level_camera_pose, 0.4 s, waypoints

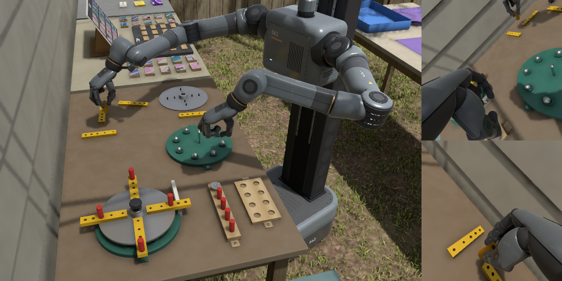R -409 753 1295, -1 100 -1, -85 -1 -52, 10, tips 17 32 123, 24 58 125, 6 60 124, -13 40 59. L 16 707 1003, 1 100 0, 100 -1 2, 12, tips 17 -26 108, 26 -66 109, 6 -44 75, -13 -40 67. Base. Camera 871, 0 58 81, 100 0 0
R398688574499600499415499448010t500500500i500500500m500500500r500500500 L504677501501600500600499502012t500500500i500500500m500500500r500500500 B500500500

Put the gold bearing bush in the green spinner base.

R424684566500600500429500430000t502514496i499491497m500493497r500501498 L504677501500600500600500501013i501500500r500500499
